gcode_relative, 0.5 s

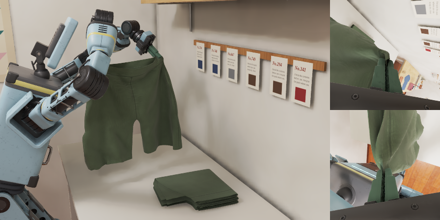R 319 -182 1356, -10 43 -90, 38 -82 -44, 3. L 628 -73 1353, 45 -61 -65, 24 -62 75, 3. Base. Camera 32 -1806 1589, 33 91 -26, 94 -35 -3

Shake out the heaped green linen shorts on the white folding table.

T1 G91 G1 X-5.0 Y16.1 Z-2.3 A-3.2 B7.3 C-9.3 S2.1
T2 G91 G1 X10.6 Y-55.7 Z-4.2 A0.7 B-10.4 C-4.6 S0.3
